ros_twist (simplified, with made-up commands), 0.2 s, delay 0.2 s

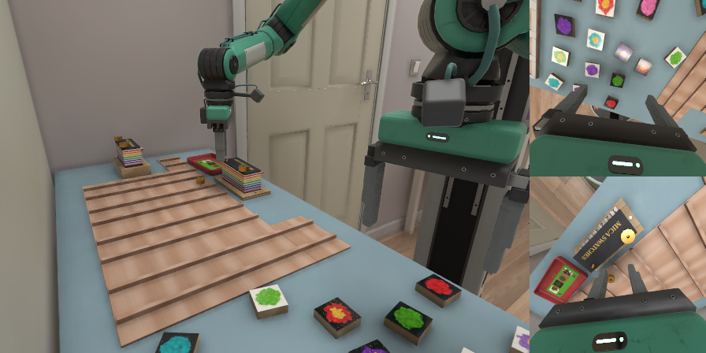R 364 -450 93, 0 -1 -100, 70 71 0, 38. L 496 66 138, 0 0 -100, 0 -100 0, 110. Base. Camera 816 143 304, -67 -66 -34, -70 71 0

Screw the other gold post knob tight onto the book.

right_twist: {linear: {x: 0.032, y: -0.092, z: -0.002}, angular: {x: 0.00, y: 0.01, z: 2.12}}
right_gripper: {position: 0.038}
left_twist: {linear: {x: 0.000, y: 0.000, z: 0.000}, angular: {x: 0.00, y: 0.00, z: 0.00}}
left_gripper: {position: 0.110}
cmd_vel: {linear: {x: 0.000, y: 0.000}, angular: {z: 0.00}}
